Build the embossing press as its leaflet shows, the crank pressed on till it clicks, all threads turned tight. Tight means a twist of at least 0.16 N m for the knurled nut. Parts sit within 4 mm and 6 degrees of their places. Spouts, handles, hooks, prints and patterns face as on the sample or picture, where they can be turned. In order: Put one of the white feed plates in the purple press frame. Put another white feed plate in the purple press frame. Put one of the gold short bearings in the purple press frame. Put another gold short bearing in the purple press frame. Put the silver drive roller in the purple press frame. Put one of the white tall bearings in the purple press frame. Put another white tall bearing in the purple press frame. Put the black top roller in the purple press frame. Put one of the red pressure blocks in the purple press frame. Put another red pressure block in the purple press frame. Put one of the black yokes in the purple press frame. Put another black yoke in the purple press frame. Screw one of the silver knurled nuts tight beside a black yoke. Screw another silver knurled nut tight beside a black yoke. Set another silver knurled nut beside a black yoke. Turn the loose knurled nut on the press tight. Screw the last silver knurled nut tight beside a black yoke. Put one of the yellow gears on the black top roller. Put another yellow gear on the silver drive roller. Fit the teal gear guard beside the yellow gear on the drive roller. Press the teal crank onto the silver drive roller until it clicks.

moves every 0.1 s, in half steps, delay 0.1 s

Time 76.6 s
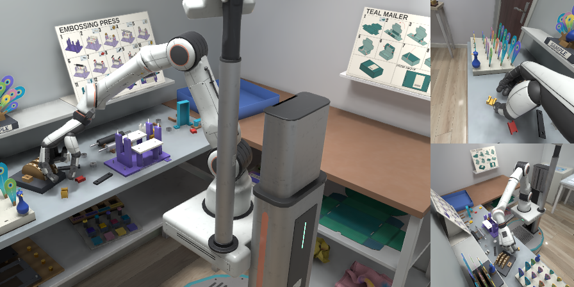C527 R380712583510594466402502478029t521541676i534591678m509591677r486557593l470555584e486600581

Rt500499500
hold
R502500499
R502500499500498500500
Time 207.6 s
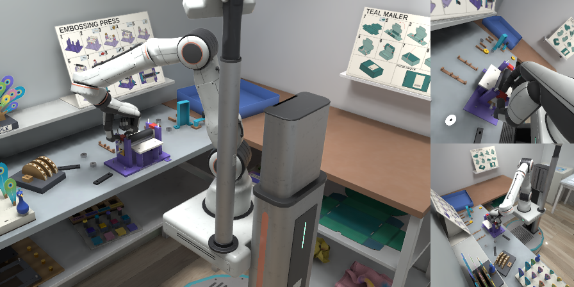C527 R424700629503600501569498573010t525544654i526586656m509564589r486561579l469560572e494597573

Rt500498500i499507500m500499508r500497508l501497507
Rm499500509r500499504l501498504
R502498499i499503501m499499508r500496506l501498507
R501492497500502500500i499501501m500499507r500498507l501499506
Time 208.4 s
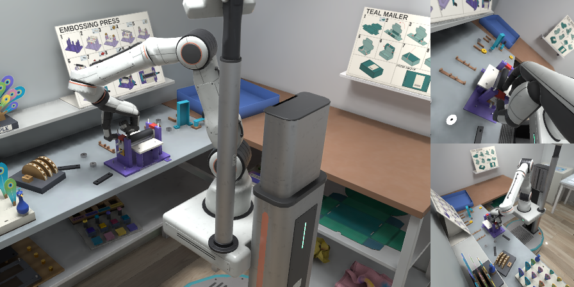C527 R422697627503600501573497568017t525540654i524595657m509562605r486556593l470555584e493597573

R466486443498552501500
R464492440499554503500
R464500440499556503500
R468512444498556501500
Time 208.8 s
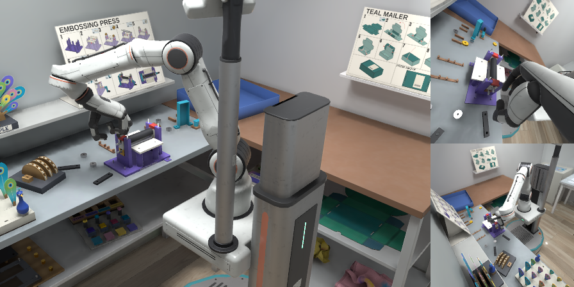C527 R415694616502600501593498538015t525540654i525593657m509562605r486557594l469555585e482601575

R471526451498556501500
R476544461499556503500
R481558467497558503500
R485564472497558503500
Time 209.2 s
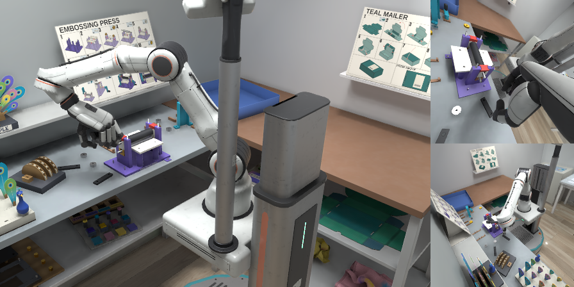C527 R408699605502600501600498496015t525540654i525593657m509562605r486557594l469555585e471608577

R486564473499556503500
R491558480499548503500
R494550487497538503500
R501536497497524503500
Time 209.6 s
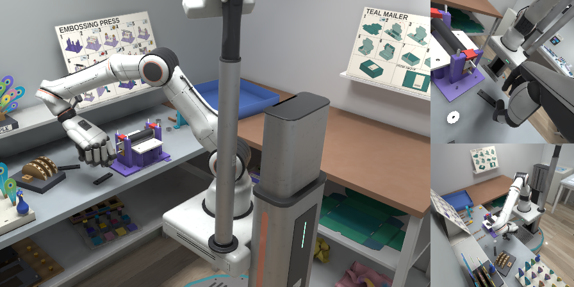C527 R405713599502600501591499458015t525540654i525593657m509562605r486557594l469555585e465613581

R503520503
R504508505499502503500
hold
hold
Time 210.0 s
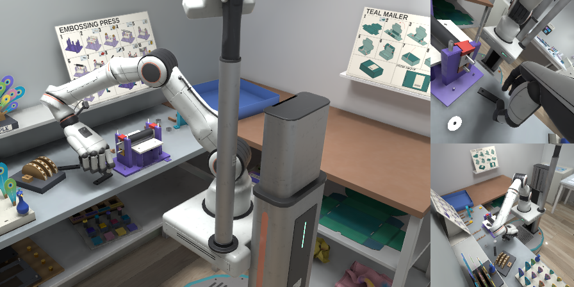C527 R405719599501600500585499448015t525540654i525593657m509562605r486557594l469555585e464615583

hold
R509504505501500502500
R513514514
R519526522499502503500
R521532528
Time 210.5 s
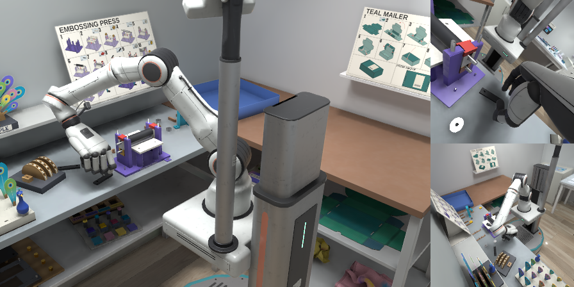C527 R406720601500600501585500448015t525540654i525593657m509562605r486557594l469555585e465614584

R520532524
R512526517
R508516507
R505508502
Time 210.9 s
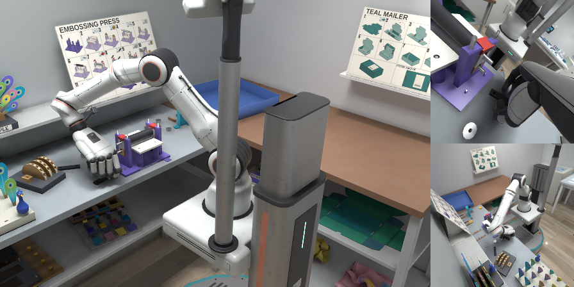C527 R409727605499600500585500447015t525540654i525593657m509562605r486557594l469555585e464615586

hold
hold
Rt500502501i500497500
Rt500504501i500495500
Ri500495500
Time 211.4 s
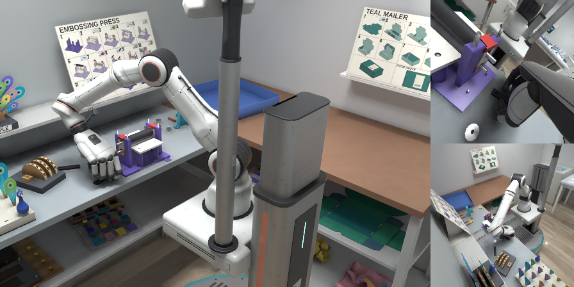C527 R409729606499600500585500447015t525541654i525592657m509562605r486557594l469555585e464615587

Rt499503500i500495500
Rt500503500i501495500
Ri501494500
Rt500503500i500494500
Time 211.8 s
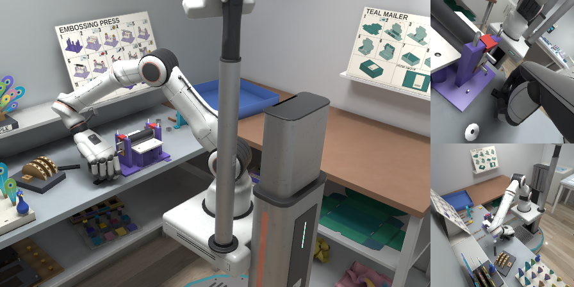C527 R409729606499600500585500447007t524545655i525586657m509562605r486557594l469555585e464615587

Rt500504499i500499499
Rt500502498i500498498m500500499r500500499
Rt501503498i501496498m500500496r500500496l501501497
Rm500500495l501501496
